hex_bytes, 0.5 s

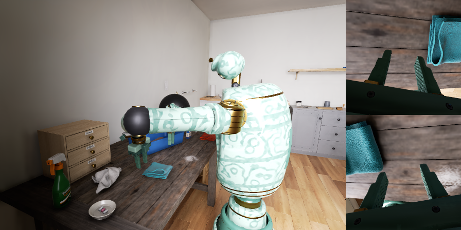R -11 408 1158, -4 99 -16, 29 17 94, 54. L -150 411 866, 5 98 17, 51 -18 84, 40. Base. Camera 539, 0 19 98, 100 0 0

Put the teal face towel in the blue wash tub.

8A64CEA7682E81284682B800800800800800800A3E800800800
